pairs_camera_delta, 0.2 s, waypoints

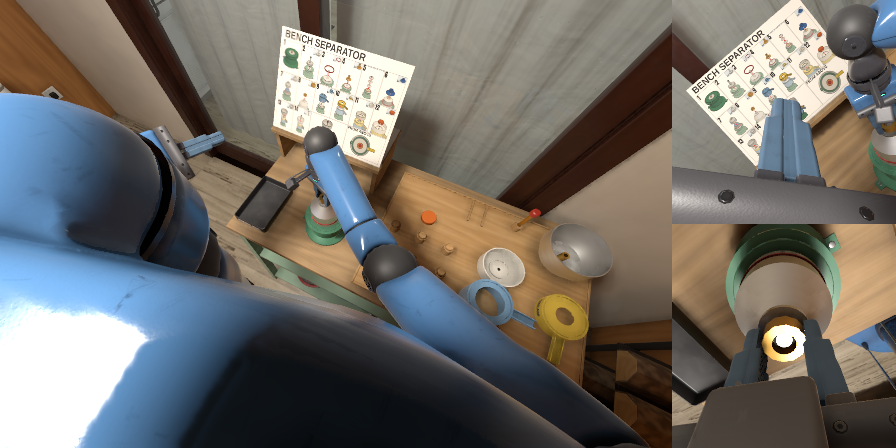R -35 -80 803, 0 45 89, 66 67 -34, 32. L -235 -167 527, 71 -51 48, 39 86 32, 0. Base. Camera 882, 0 -44 -90

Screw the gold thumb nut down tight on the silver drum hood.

R: position x=+1 y=-1 z=+0 rotation rx=+0.5 ry=+12.2 rz=+24.6 grip=-32 | L: position x=+0 y=+0 z=+0 grip=+1 | base forward=+0 left=+0 turn_left=+0.0
